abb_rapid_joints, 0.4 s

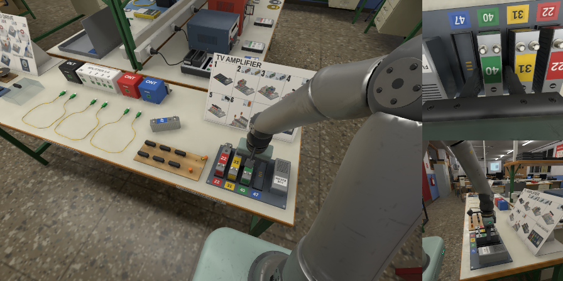R joints -3 20 23 132 -15 31 38, 376 150 54, -1 0 -100, 0 100 0, 41. Torso joints 534. Camera 2 174 677, 56 19 -81, 33 -94 0
MoveAbsJ [-3.1,20.3,23.2,131.6,-14.7,30.9,37.8], vmax, fine, tool0;
g_MoveTo 41.5;
Set_torso [534.2];

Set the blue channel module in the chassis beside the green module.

MoveAbsJ [-2.8,19.9,23.4,131.5,-14.4,31.4,37.4], vmax, fine, tool0;
g_MoveTo 39.5;
